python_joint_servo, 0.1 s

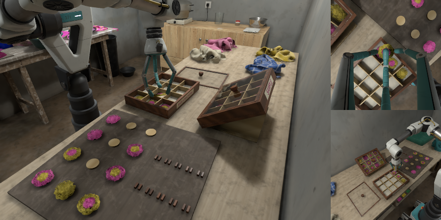R joints 116 6 -106 99 -84 84 72, 458 77 93, 19 -18 -96, -94 -33 -13, 55, tips 0 -34 200, 33 17 201, 27 -15 166. Torso joints 268. Base. Camera 879 -474 472, -48 68 -56, 82 57 -1
arm.servo_j([2.021, 0.104, -1.848, 1.729, -1.466, 1.473, 1.250])
arm.gripper.move(0.055)
arm.move_thumb(0.000, -0.034, 0.200)
arm.move_index(0.033, 0.017, 0.201)
arm.move_middle(0.027, -0.015, 0.166)
torso.move(0.268)
base.move(0.000, 0.000, 0.000)

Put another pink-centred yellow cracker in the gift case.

arm.servo_j([2.039, -0.122, -1.844, 1.555, -1.477, 1.535, 1.289])
arm.gripper.move(0.040)
arm.move_thumb(0.000, -0.028, 0.199)
arm.move_index(0.026, 0.011, 0.199)
arm.move_middle(0.027, -0.016, 0.166)
